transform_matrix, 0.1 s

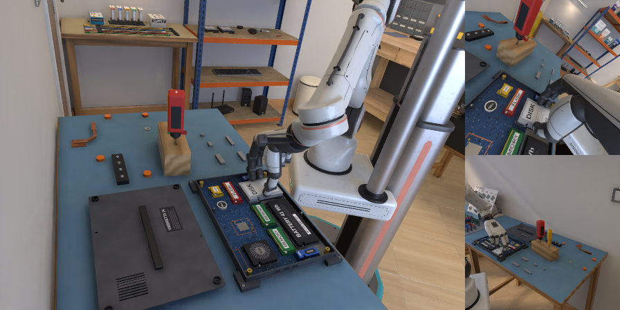R 297 305 842, 1 -1 -100, 42 -91 1, 47, tips 19 35 177, 34 100 177, 9 106 178, -14 60 80, -31 60 72. Base. Camera 361 1015 1345, 3 -85 -52, -99 -11 13
matrix: 0.906 0.423 0.008 0.297 0.423 -0.906 -0.006 0.305 0.005 0.009 -1.000 0.842; gripper: 0.047; thumb: 0.019 0.035 0.177; index: 0.034 0.100 0.177; middle: 0.009 0.106 0.178; ring: -0.014 0.060 0.080; little: -0.031 0.060 0.072
base: 0.000 0.000 0.000

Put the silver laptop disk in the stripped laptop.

matrix: 0.907 0.421 0.003 0.297 0.421 -0.907 -0.001 0.305 0.002 0.002 -1.000 0.836; gripper: 0.032; thumb: 0.024 0.062 0.169; index: 0.033 0.091 0.175; middle: 0.009 0.094 0.174; ring: -0.015 0.060 0.080; little: -0.031 0.059 0.072
